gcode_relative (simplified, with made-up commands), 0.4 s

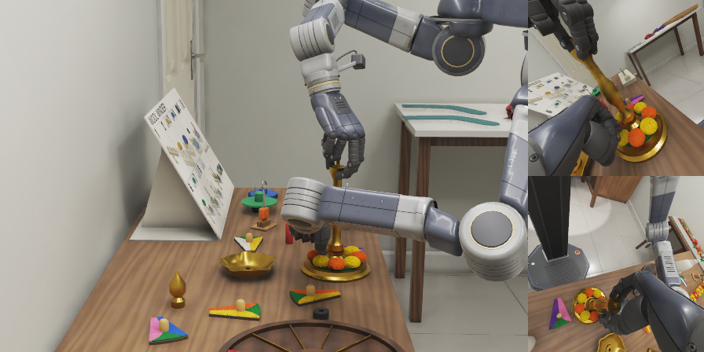R 378 -22 981, 12 -21 -97, -47 85 -24, 23, tips 15 28 124, 24 66 125, 5 66 125, -10 41 56, -22 42 51. L 409 -6 825, -19 -34 -92, 13 92 -37, 0, tips 21 -44 80, 17 -50 125, 6 -44 74, -10 -40 66, -22 -39 60. Base. Camera 716 1360 1330, -14 -96 -25, -99 14 0

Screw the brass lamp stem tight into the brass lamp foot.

T1 G91 G1 X1.1 Y-0.4 Z-0.3 A0.0 B0.2 C-42.5 S7.7
T1 M100 (thumb) -0.4 2.7 -1.1
T1 M100 (index) -0.1 -1.9 -0.2
T1 M100 (middle) 0.2 -0.4 -0.2
T1 M100 (ring) 0.9 1.3 -0.5
